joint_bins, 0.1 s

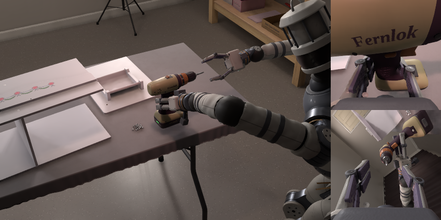R joints 79 78 124 122 155 8 -120, 495 -163 213, 64 77 0, -51 43 -75, 70. L joints 145 18 47 93 -146 -21 84, 632 -2 127, 74 -46 -49, -62 -75 -22, 46. Torso joints 357. Camera 110 1237 1069, 31 -75 -59, -93 -36 -5

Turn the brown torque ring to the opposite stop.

150 118 105 122 118 121 138 149 128 128 128 128 128 128 128 76 128
